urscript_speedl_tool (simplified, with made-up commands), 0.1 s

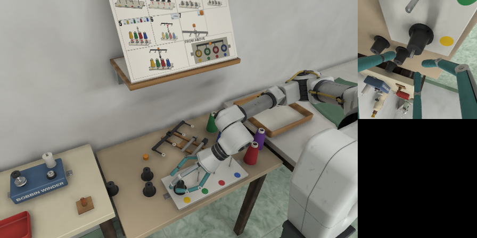R -1 712 497, -68 73 -11, 14 -2 -99, 45, tips 0 -55 199, 15 8 200, -13 8 199. Camera 787, 1 63 78, 100 -2 0

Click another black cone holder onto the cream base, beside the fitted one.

speedl(in_tool([-0.137, -0.040, 0.111, 0.31, -0.04, 0.27]), a=5)
rq_move(190)
set_thumb([0.000, 0.000, 0.000])
set_index([0.000, 0.000, 0.000])
set_middle([0.000, 0.000, 0.000])
